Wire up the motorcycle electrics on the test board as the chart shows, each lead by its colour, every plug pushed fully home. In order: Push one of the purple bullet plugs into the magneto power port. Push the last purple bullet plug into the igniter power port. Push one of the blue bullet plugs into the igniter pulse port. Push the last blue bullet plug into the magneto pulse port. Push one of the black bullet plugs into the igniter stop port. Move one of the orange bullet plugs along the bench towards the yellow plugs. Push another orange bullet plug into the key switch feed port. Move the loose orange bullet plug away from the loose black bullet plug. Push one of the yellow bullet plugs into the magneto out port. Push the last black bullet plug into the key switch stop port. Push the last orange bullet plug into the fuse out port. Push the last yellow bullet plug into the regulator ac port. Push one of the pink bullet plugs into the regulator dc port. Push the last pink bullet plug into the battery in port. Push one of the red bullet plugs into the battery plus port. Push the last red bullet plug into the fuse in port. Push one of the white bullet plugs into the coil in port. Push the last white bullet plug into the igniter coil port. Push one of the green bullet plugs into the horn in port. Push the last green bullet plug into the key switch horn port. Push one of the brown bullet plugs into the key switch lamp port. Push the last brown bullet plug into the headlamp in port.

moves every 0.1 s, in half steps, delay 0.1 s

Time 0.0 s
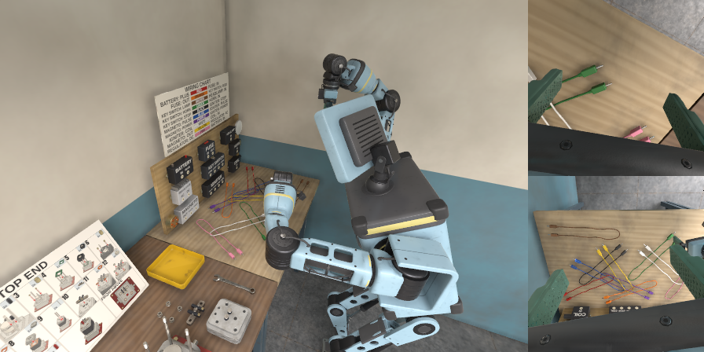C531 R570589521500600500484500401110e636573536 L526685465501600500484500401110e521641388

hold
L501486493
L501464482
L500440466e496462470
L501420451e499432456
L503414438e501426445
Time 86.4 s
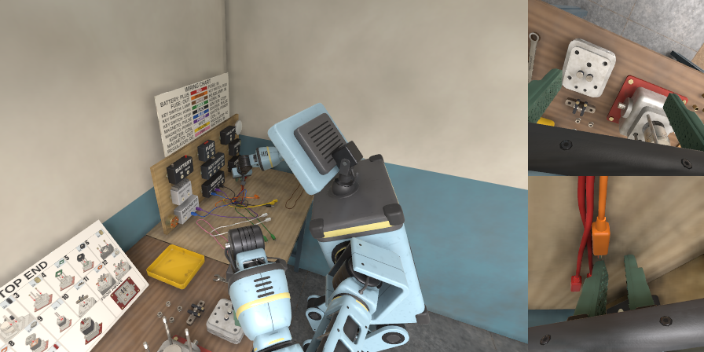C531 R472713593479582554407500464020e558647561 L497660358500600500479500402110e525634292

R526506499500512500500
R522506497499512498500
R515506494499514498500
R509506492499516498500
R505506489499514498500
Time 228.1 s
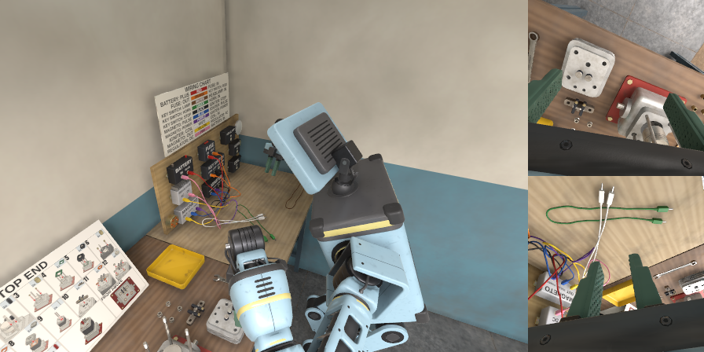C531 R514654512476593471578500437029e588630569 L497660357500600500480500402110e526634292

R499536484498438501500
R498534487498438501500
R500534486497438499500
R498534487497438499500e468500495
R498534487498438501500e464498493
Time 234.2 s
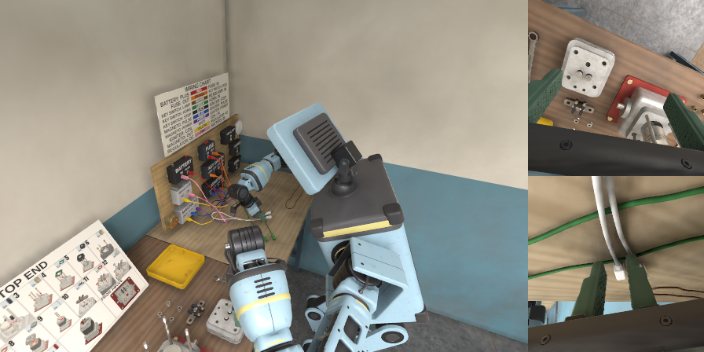C531 R510712505554582520465500594023e534645545 L497660357500600500480500402110e526634292

R523500506
R521500505
hold
hold
R500500500
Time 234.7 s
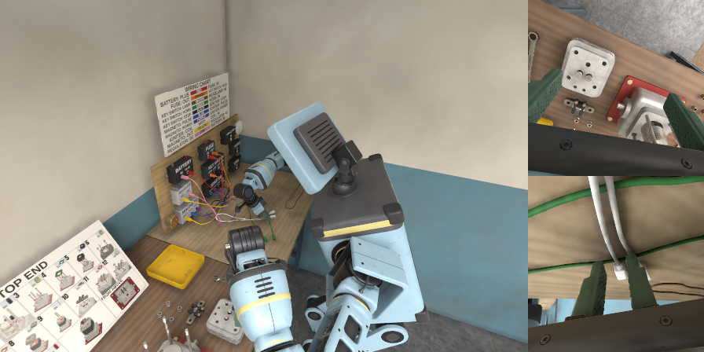C531 R515712506554582520466500594023e537644548 L497660357500600500480500402110e526634292

hold
hold
hold
R509500503
R521500505
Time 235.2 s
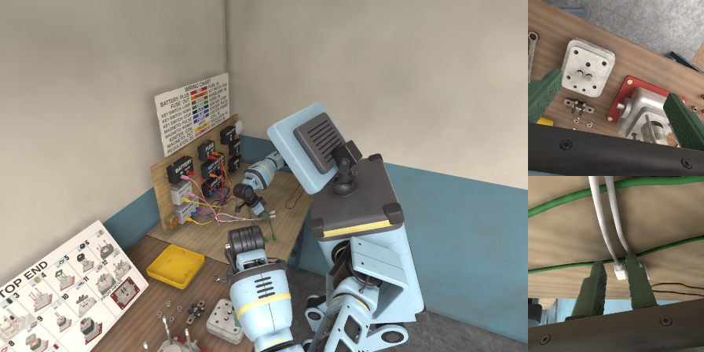C531 R515712506554582520465500594023e537644548 L497660357500600500480500402110e526634292

R524500508
R524500508
R522500507
R518502505
R512502504
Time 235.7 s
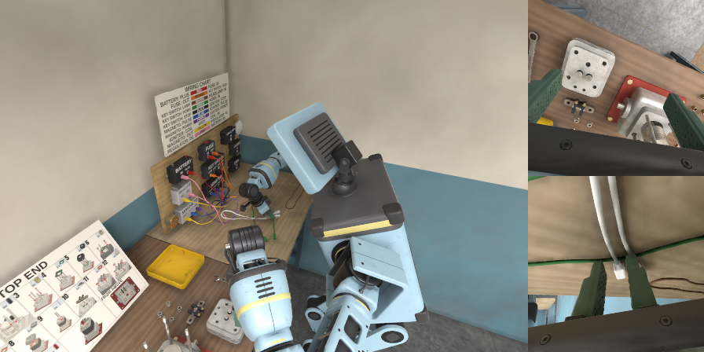C531 R521712508554582520466500594023e541644551 L497660357500600500480500402110e526634292

hold
R500500500
R500500500500500500477
R500500500
hold
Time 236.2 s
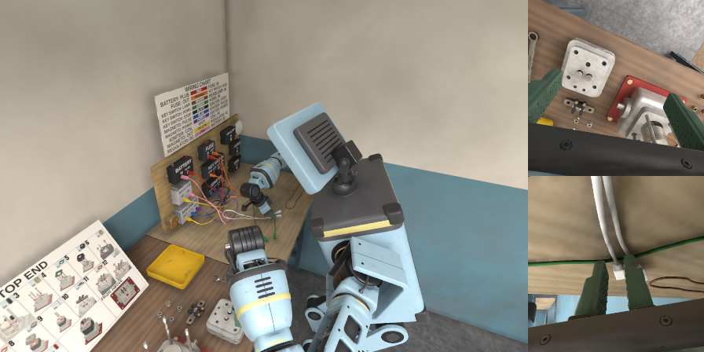C531 R522712508554582520466500594012e542644552 L497660357500600500480500402110e526634292

hold
hold
hold
hold
hold
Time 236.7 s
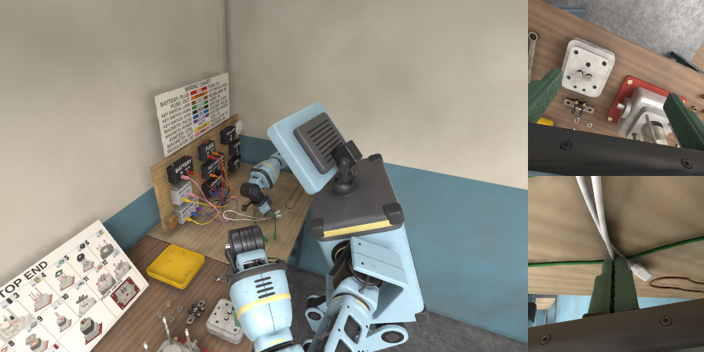C531 R522712508554582520466500594001e542644552 L497660357500600500480500402110e526634292

hold
hold
R500500500500500500522
hold
hold
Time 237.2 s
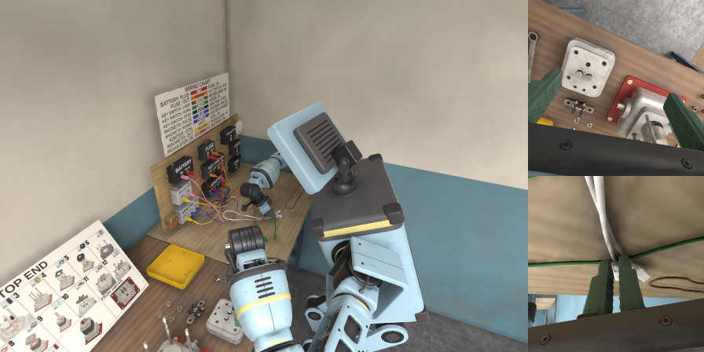C531 R522712508554582520466500594015e542644552 L497660357500600500480500402110e526634292

hold
R500496500
R497480499
R493464497498500504503
R483456492496500512500
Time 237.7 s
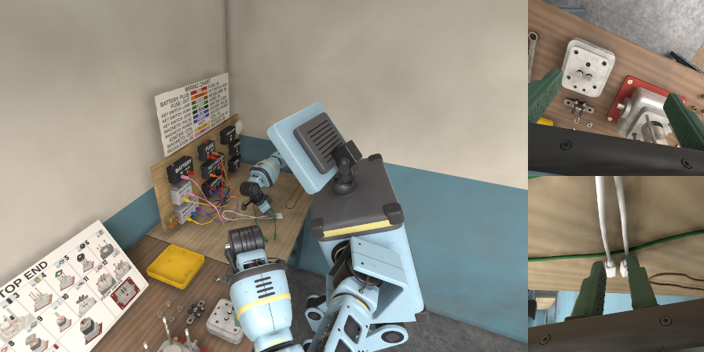C531 R522709508553582519466500594023e543643552 L496660357500600500480500402110e526634292

R474458491494500516500e509470506
R474466491494500516500
R481476493496500512500
R491488497
R497496499
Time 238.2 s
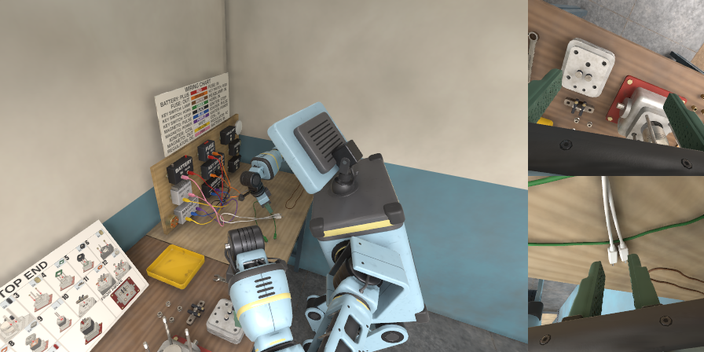C531 R516700506542589516465500594026e544637553 L497660357500600500480500402110e526633292

hold
hold
hold
hold
hold
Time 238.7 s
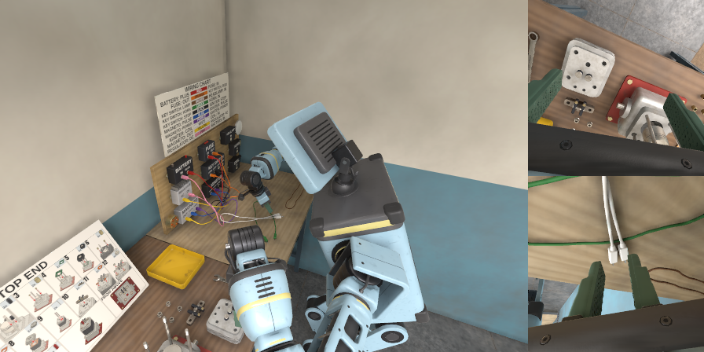C531 R516700506543589516466500594026e544637553 L497660357500600500480500402110e526633292

hold
R499512503496502508500
R497524507494504516497
R498532511493504522500
R498538511491504526500
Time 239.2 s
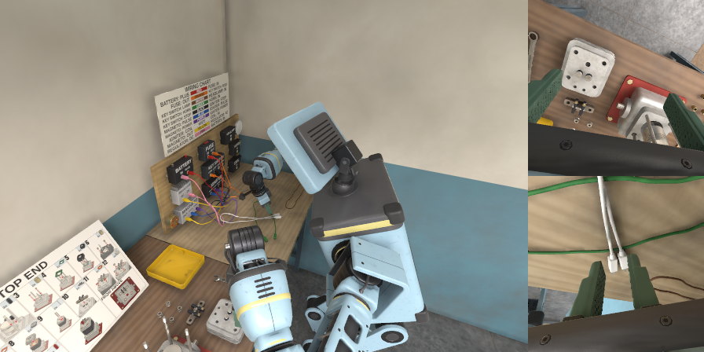C531 R516704507536593513467500594023e547638555 L497660357500600500480500402110e526633292

R500540510491502523500
R503536508493502519500
R517528508
R529516511
R538506513
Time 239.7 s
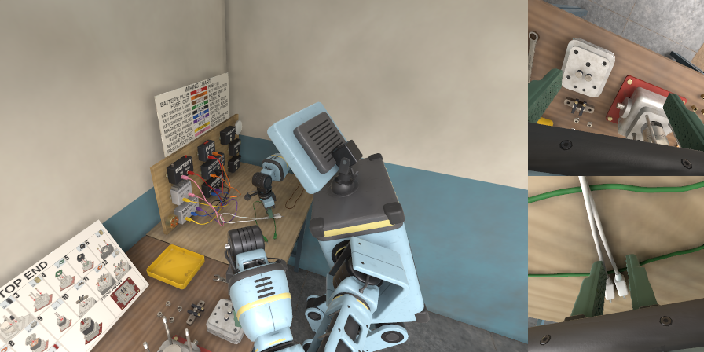C531 R518713510521598507469500595023e557643561 L496660357500600500480500402110e526633292

R541502514501500494500
R530500509504500485500e501496502
R515500504507500478500e473492489
R504498502509500474500
R504498502510500472500
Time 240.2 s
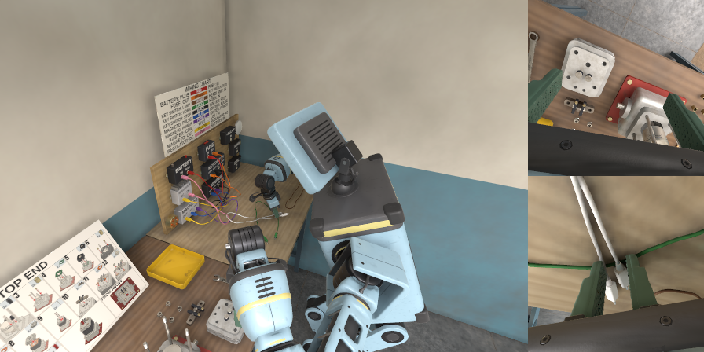C531 R525713512532594510469500595023e560642563 L497660357500600500480500402110e526634292

R504498502510498472500
R503498501509498474500
R500498500507500478500
R500498500506500484500
hold
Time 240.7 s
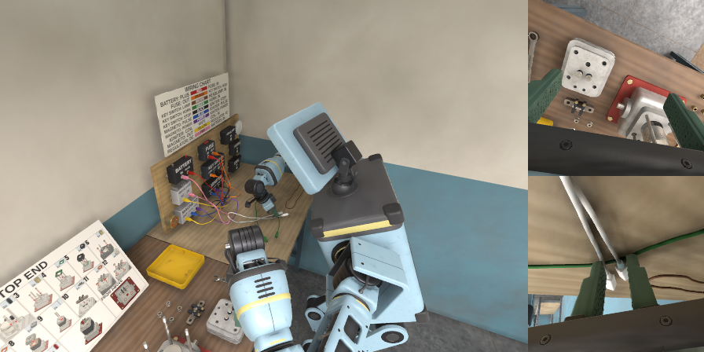C531 R526712512553583517469500595023e549643557 L496660357500600500480500402110e526634292

R503500501501500497500
hold
hold
hold
hold
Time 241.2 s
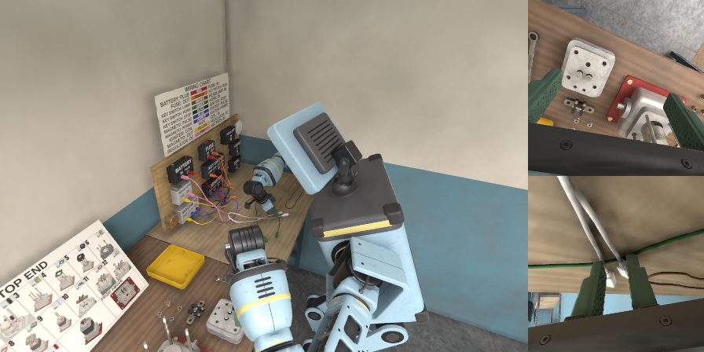C531 R526712512555582518469500595023e547644556 L497660357500600500480500402110e526634292

hold
hold
hold
hold
hold
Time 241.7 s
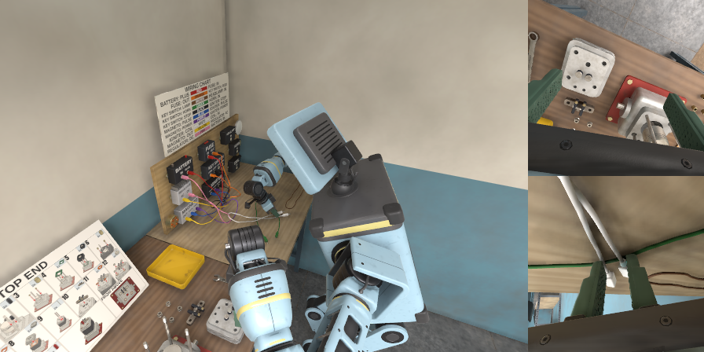C531 R526712512555582518469500595023e547644556 L497660357500600500480500402110e526634292

hold
R508502509
R518502519
R522500521
R520500518
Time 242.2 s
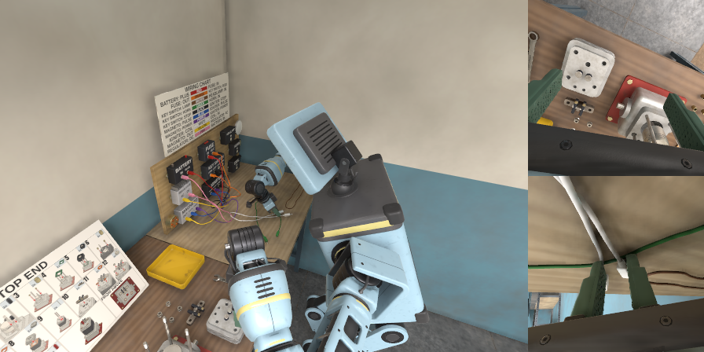C531 R528712515555582518469500595023e550644557 L496660357500600500480500402110e526634292

R510500510
hold
R500500500
hold
hold
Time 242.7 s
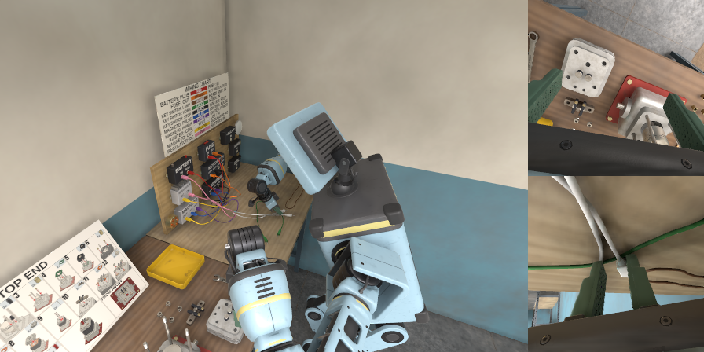C531 R530712517555582518469500595023e553644559 L496660357500600500480500402110e526634292

hold
hold
hold
hold
R511500509
